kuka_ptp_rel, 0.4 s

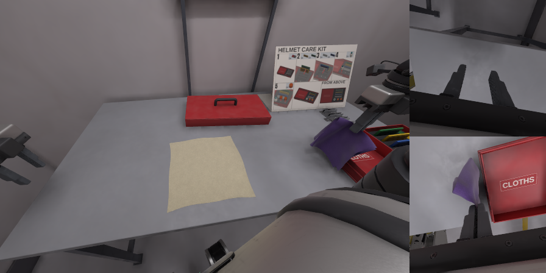R joints 83 125 -74 107 -82 98 3, 163 -575 153, 0 1 -100, -34 -94 -1, 2. L joints 93 49 -93 86 92 -89 -77, 502 279 92, 0 0 -100, 91 -40 0, 41. Torso joints 399. Base. Head -28 45. Camera 112 -38 415, 62 -34 -70, -48 -88 0

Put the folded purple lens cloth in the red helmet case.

R: PTP_REL {A1 2.53, A2 -2.21, A3 -7.72, A4 -16.99, A5 -0.12, A6 -2.80, A7 -15.29}
R: GRIP(0.0)
L: PTP_REL {A1 -0.40, A2 0.01, A3 -0.15, A4 -0.04, A5 -0.21, A6 0.47, A7 -0.06}
SET_torso({t1 3.8})
